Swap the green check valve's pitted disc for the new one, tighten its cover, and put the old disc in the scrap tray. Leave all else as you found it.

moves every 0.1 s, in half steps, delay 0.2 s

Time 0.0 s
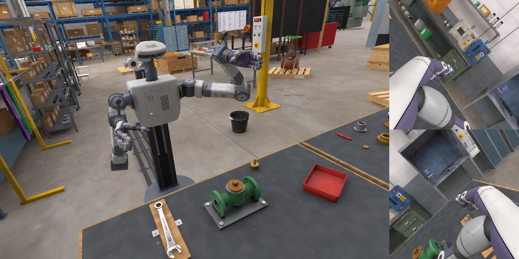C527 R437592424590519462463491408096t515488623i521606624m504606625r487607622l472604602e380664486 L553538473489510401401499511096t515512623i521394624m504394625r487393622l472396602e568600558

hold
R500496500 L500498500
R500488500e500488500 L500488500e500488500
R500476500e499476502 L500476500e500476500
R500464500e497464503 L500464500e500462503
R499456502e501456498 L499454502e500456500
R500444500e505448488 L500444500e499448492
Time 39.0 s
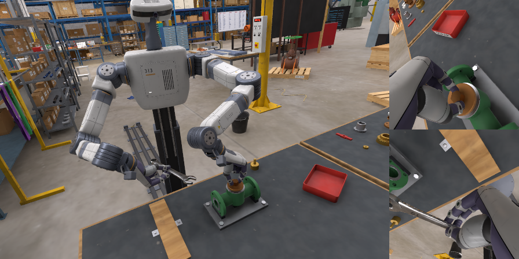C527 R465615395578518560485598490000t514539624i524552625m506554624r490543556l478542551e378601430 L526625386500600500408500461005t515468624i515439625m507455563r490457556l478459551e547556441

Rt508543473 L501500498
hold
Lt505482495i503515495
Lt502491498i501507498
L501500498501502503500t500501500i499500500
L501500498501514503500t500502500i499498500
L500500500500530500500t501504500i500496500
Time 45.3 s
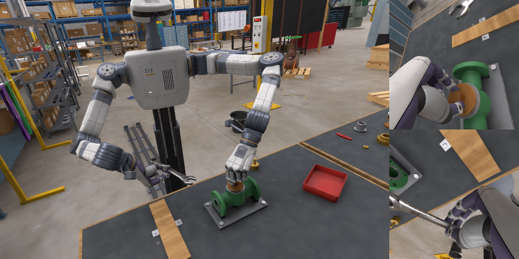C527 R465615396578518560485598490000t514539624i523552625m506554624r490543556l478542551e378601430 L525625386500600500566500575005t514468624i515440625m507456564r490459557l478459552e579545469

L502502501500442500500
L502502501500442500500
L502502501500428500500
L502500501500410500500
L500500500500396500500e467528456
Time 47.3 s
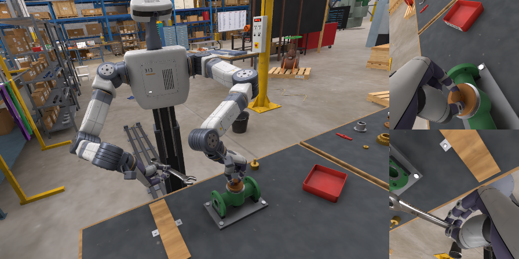C527 R465614396578518560485598490000t514539624i523553625m506554624r490543556l478542551e378601430 L526625386500600500411500455006t514468624i516440626m507455563r490457556l478459551e545555441

L501500498500504500500t501495499i500505499
L501500498500520500500t500501500i500499500
L500502500500540500500t500503500i500497500
L500502500500570500500t500505500i500495500
L500502500500596500500t501507500i500493500m500502504r500502504l500501504e552468527
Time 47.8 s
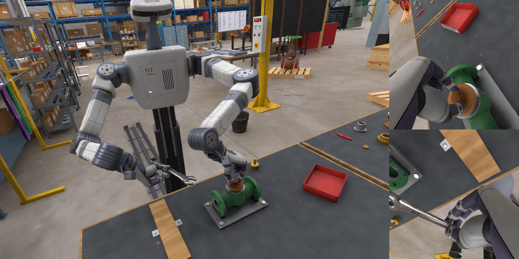C527 R465615396578518560485598490000t514539624i523553625m506554624r490543556l478542551e378601430 L526625386500600500407500463008t514469625i516438626m507455563r490457556l478459551e546555441

L501502498500610500500t500504500i499493500m500503505r500501504l500501503
L502500501502614501500t500501500i499495499m500500506r500502507l501502506
L502500501501614503500m500500506r500500504l501500503e573466554
L500502500499614502500m500500503r500500503l500500503
L499500502499614502500i500502501m500500502r500500502l500500502
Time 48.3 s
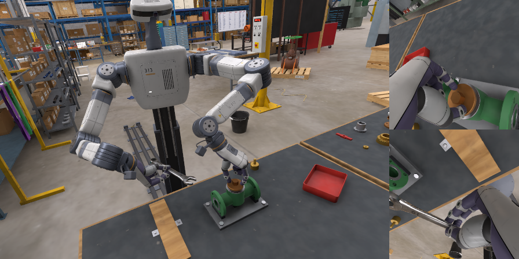C527 R465615396578518560485598490000t514539624i523553625m506554624r490543556l478542551e378601430 L526625386500600501416500554017t515475624i515429625m507456570r490459562l478460556e562546451

L501500503500614500500m500500502r500500502e561480566
L502500501500610500500t500499500i501501500m500500503r500501502l501501502
L500502500499606502500t500501500i500502500e533470544
L500502500499586502500i500502500
L498502499499562502500t500501500r500500501e502462508
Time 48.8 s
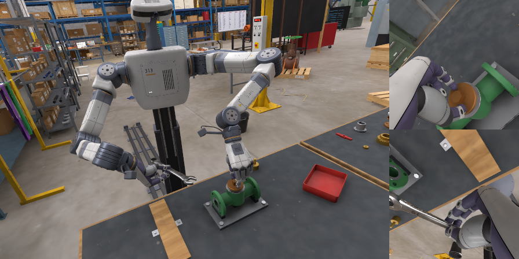C527 R466614396578518560485598490000t514539624i523553625m506554624r490543556l478542551e378601430 L526625386501600501497499600015t515474624i515430625m507457574r490460565l479461559e576540465

L497502501499548502500
L497502501502544501500i501503499
L498502499502544501500e492482493
L502500497500544500500e503512502
L501500498498546499500e517550514
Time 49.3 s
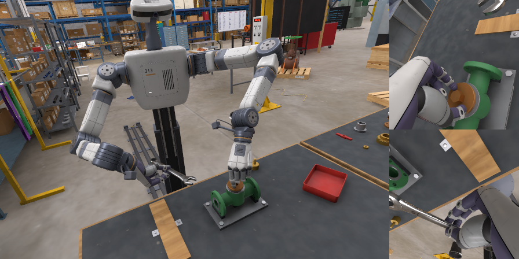C527 R465615396578518560485598490000t514539624i523553625m506554624r490543556l478542551e378601430 L525625386500600501542500591015t515475624i515433625m507457574r490460566l479461560e575533465

L500502500500548500500i500499501e520572518
Re500502500 L502500501500548500500e515576518
L502500501500548500500e508574511
L500500500500562500500e493580496
L498502499500582500500e475586479
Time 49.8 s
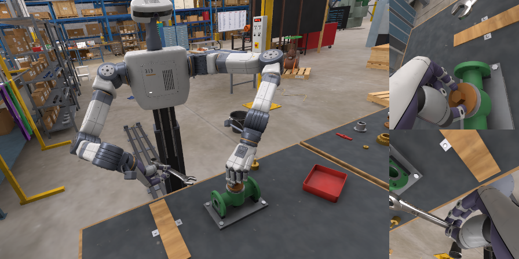C527 R466614396578518560485598490000t514539624i523553625m506554624r490543556l478542551e378601430 L526625386500600500574500568016t515475624i515432626m507457574r490460566l479461560e578548469

L500502500500598500500
L500502500500608500500
L499502502500614500500i500500499
L497502501500616500500e407500412
L497500501501606498500
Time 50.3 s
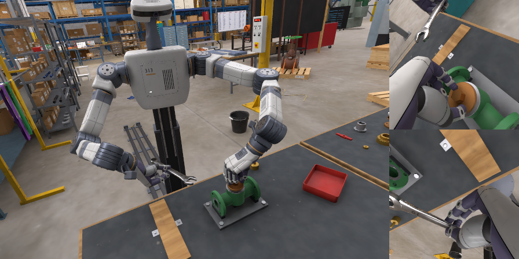C527 R466615396578518560485598490000t514539624i523553625m506554624r490543556l478542551e378601430 L526625386500600500600500492016t515475624i515432625m507457574r490460566l479461560e567561458

L499500497501586498500
L501500498501558498500e439488457
L503500499499530497500
Lt498500500
L503500499
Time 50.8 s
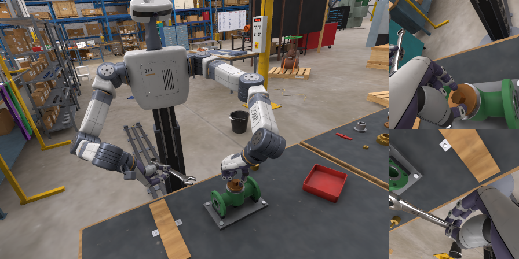C527 R465615395578518560485598490000t514539624i523553625m506554624r490543556l478542551e378601430 L525625386499600500576501435015t516475624i515432625m507457574r490460566l479461560e550559444

hold
L501500498500498500500
L500500500500486500500
L500500500500470500500
L502500501500446500500
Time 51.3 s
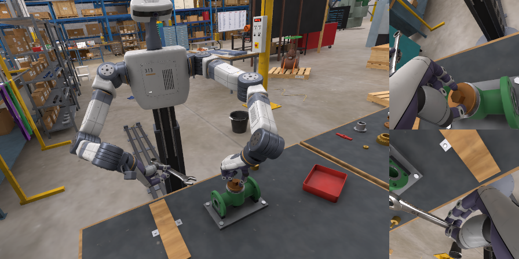C527 R465615395578518560485598490000t514539624i523553625m506554624r490543556l478542551e378601430 L525625386500600500577500437015t515474624i515432625m507457574r490460566l479461560e551559445

L502500501500424500500
L502500501500424500500t501500500e570498555
L502500501500440500500
L500500500500466500500t502501500
L500500500499486502500t501500500
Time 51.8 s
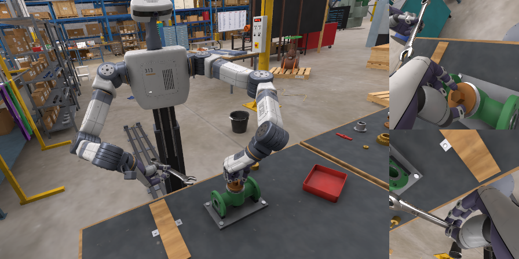C527 R466614396578518560485598490000t514539624i523553625m506554624r490543556l478542551e378601430 L526625386500600500599500484015t515474624i515432625m507457574r490460566l479461560e565560455

L498500499
hold
Lt499500500
Lt499495500i500503501
L500500500500498500500
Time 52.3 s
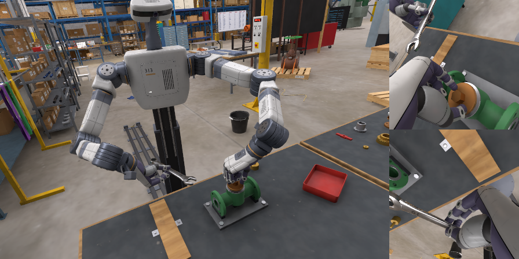C527 R466615396578518560485598490000t514539624i523553625m506554624r490543556l478542551e378601430 L526625386500600500600500490015t516475624i515432625m507457574r490460566l479461560e566560457

Lt500495500i500504500
L500500500501496498500t500496500i500506500
Lt500496500i500506500
L502500501500496500500t500501500i501506500
L502502501500496500500t500498499
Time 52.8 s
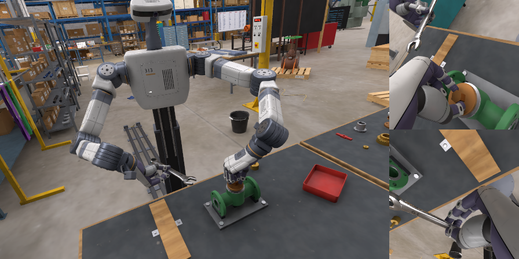C527 R465615396578518560485598490000t514539624i523553625m506554624r490543556l478542551e378601430 L526625386500600500600500492007t515469625i515437626m507457574r490460566l479461560e567560457

L500502500500496500500t501490497i502511496m500500499r500500498l500499499
L502502501500488500500t502483495i503517493m500500497r500500497l501500497
L502502501500472500500t502481494i503519492r500500497l501500497
L502500501498446499500m500500497r500500497l501500497
L502500501498416499500m500500497r500500497e553476557
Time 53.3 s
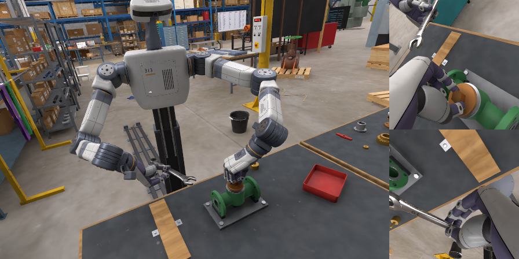C527 R465615395578518560485598490000t514539624i523553625m506554624r490543556l478542551e378601430 L525625386500600500600500503005t514468624i516440625m507457571r490460563l479461557e569560459

L503500499498402499500t504481494m500500497r500500497l500500498e551456556
L503500499500410500500t505481494m500500497r500500497l500500498
L503500499499424502500
Rt508544472i494475485 L503500499499432502500t506482494m500500497r500499497l501499498e513454514
L502500501500436500500
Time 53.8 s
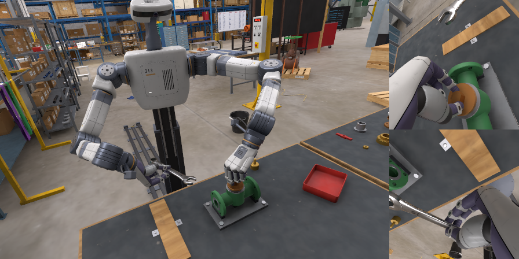C527 R465615396578518560485598490000t514539624i523553625m506554624r490543556l478542551e378601430 L525625386501600501574499567005t513468624i516440625m507456567r490460559l479461554e579552470

Re500500500 L502500501500438500500i502518494m500500497l500499498e503478504
L499500502500438500500
L502500501500436500500m500499498r500499499l500499499
L500502500500428500500
L500502500500416500500
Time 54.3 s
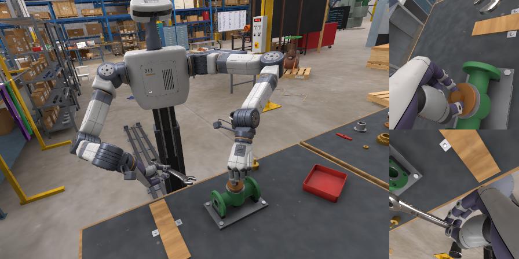C527 R466615395578518560485598490000t514539624i524553625m506554624r490543556l478542551e378601430 L526625386500600500529500596005t513467624i515439626m507456563r490459557l478459551e580547471

L500502500500406500500i503518493r499499499l500499500
L500502500500394500500e459526447
L500500500501384498500
L500500500501380498500
L500500500501378498500e425528428
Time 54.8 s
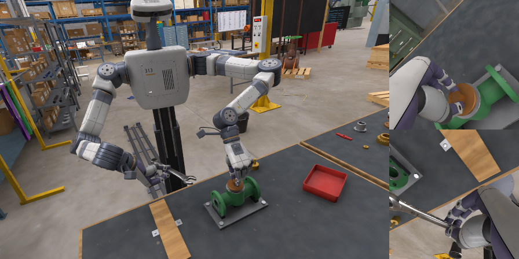C527 R466615396578518560485598490000t514539624i524553625m506554624r490543556l478542551e378601430 L526625386499600500449500586005t514468624i515440625m507455563r490458556l478458551e573553462

L500500500501378498500
L498500499503380499500e416528437
L498500499503380499500t506480494r500499500e419506443
L498500499502388501500e425480446
L498500499502408501500e440472460
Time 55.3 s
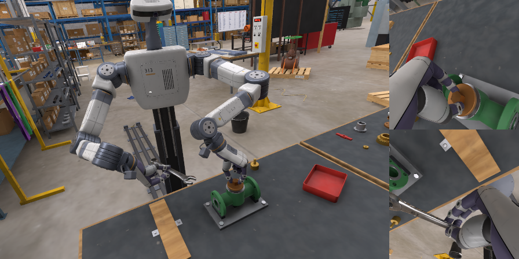C527 R465615396578518560485598490000t514539624i524553625m506554624r490543556l478542551e378601430 L526625386500600500400500501006t513468624i516440625m507455563r490457556l478458551e554559447

L500500500502436501500e457476471
L500500500502466501500
hold
Lt508480493i503517494
hold
